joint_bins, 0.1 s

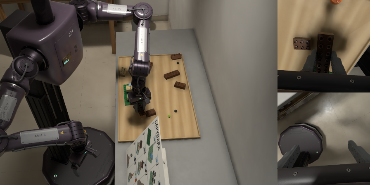R joints 52 77 -83 124 -68 -23 132, 306 -299 68, 0 0 -100, 0 -100 0, 110. L joints 86 26 -112 99 -67 -8 -65, 427 86 76, 0 0 -100, -74 -67 0, 31. Torso joints 783. Base. Camera 824 -846 1286, -27 63 -73, 93 37 -3

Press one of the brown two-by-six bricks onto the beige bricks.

128 128 128 128 128 128 128 255 131 144 124 144 129 124 118 1 128 128 128 128
